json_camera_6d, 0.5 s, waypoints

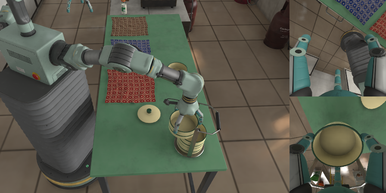R 180 110 1051, -1 67 74, 61 -58 54, 126, tips 0 -72 148, 61 34 148, -61 35 147. L -411 -572 1466, -1 67 74, 90 34 -29, 142, tips 0 82 147, 71 -41 147, -71 -41 147. Base. Camera 1847, 1 -67 -74
{"right": {"position": [0.180, 0.110, 1.051], "rotation": [-0.793, -0.458, 0.401, 0.609, -0.583, 0.538], "gripper": 0.126, "thumb": [0.000, -0.072, 0.148], "index": [0.061, 0.034, 0.148], "middle": [-0.061, 0.035, 0.147]}, "left": {"position": [-0.411, -0.572, 1.466], "rotation": [0.443, -0.660, 0.607, 0.896, 0.336, -0.289], "gripper": 0.142, "thumb": [0.000, 0.082, 0.147], "index": [0.071, -0.041, 0.147], "middle": [-0.071, -0.041, 0.147]}, "base": [0.000, 0.000, 0.000]}

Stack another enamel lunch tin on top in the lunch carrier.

{"right": {"position": [0.226, 0.117, 1.049], "rotation": [-0.793, -0.456, 0.403, 0.609, -0.584, 0.537], "gripper": 0.111, "thumb": [0.000, -0.056, 0.150], "index": [0.036, 0.021, 0.150], "middle": [-0.036, 0.019, 0.149]}, "left": {"position": [-0.412, -0.572, 1.466], "rotation": [0.443, -0.661, 0.606, 0.896, 0.336, -0.290], "gripper": 0.142, "thumb": [0.000, 0.082, 0.147], "index": [0.071, -0.041, 0.147], "middle": [-0.071, -0.041, 0.147]}, "base": [0.000, 0.000, 0.000]}
